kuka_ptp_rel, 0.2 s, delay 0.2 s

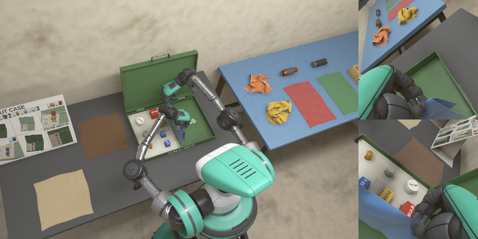R joints 95 14 -59 28 -84 88 113, 662 -121 163, -1 1 -100, 15 99 1, 0, tips 16 48 121, 21 61 124, 4 62 124, -12 59 122, -27 61 109. L joints 88 16 -68 82 99 -77 -35, 477 -91 165, 0 -1 -100, 14 99 -1, 0, tips 16 -45 121, 21 -58 126, 5 -55 124, -12 -52 122, -27 -54 109. Torso joints 237. Base. Camera -185 559 1637, 40 -37 -83, -54 -84 12

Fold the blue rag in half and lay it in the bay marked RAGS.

R: PTP_REL {A1 -2.54, A2 2.79, A3 0.34, A4 3.53, A5 0.32, A6 -1.46, A7 -0.05}
L: PTP_REL {A1 -0.83, A2 -1.77, A3 -1.15, A4 -1.37, A5 -1.30, A6 0.99, A7 -0.04}
